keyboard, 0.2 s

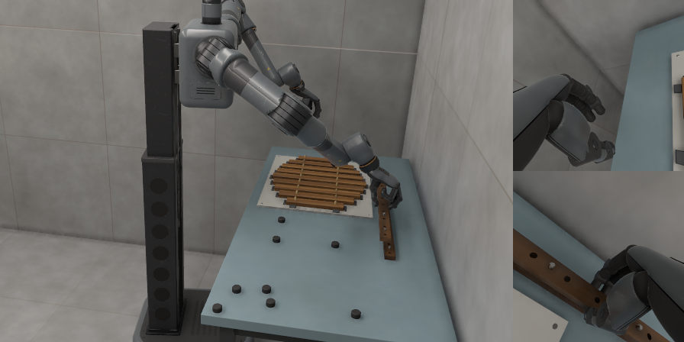R 444 748 1592, 0 100 0, 99 0 -17, 26, tips 17 25 123, 25 68 125, 6 68 124, -13 41 58. L 248 651 2210, -1 100 -1, -87 -1 -50, 40, tips 17 -18 124, 26 -75 124, 6 -75 125, -13 -40 66. Base. Camera 814, 2 38 93, 100 -4 0

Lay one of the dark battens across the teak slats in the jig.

R> a16 r2 w43 x15 thumb 0 -1 1 middle 0 1 0 ring 0 1 -1 L> x1
